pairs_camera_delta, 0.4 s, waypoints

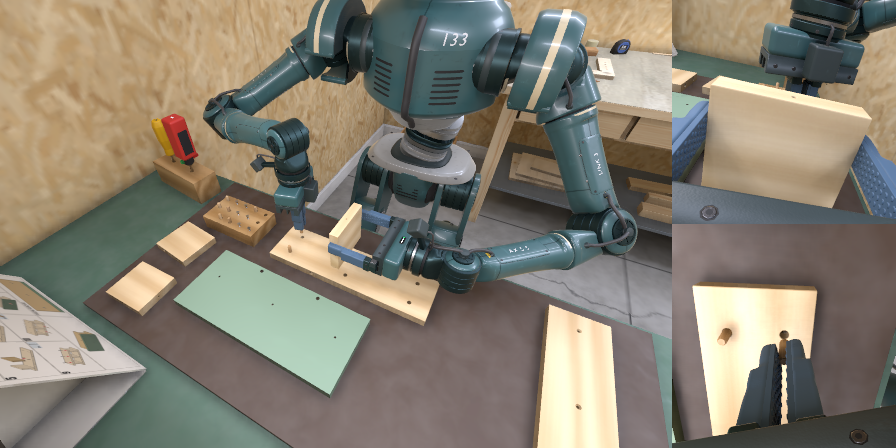R -81 -3 727, 2 72 70, 23 -68 69, 6. L 24 13 623, -88 -32 37, 48 -61 63, 100. Base. Camera 1429, -2 -72 -70

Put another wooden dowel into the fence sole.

R: position x=+0 y=+9 z=+9 grip=-6 | L: position x=+0 y=+0 z=+0 grip=-14 | base forward=+0 left=+0 turn_left=+0.0
